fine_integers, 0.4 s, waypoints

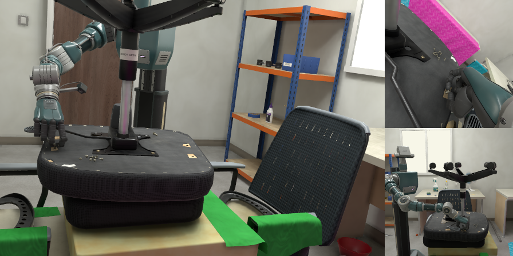R 695 139 820, 7 6 -100, 65 76 9, 0, tips 11 38 106, 24 53 107, 6 44 73, -10 41 66, -21 40 60. Camera 1526 889 1144, -91 -37 -21, -40 91 11
69496,13907,81953,10697,29078,1200,0,1086,3775,10623,2447,5307,10742,607,4379,7341,-1001,4125,6599,-2143,4000,5954

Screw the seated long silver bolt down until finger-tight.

69488,13953,81953,10694,29079,1198,0,1743,3926,10435,2123,5123,10553,605,4376,7347,-1003,4123,6604,-2118,4003,5964
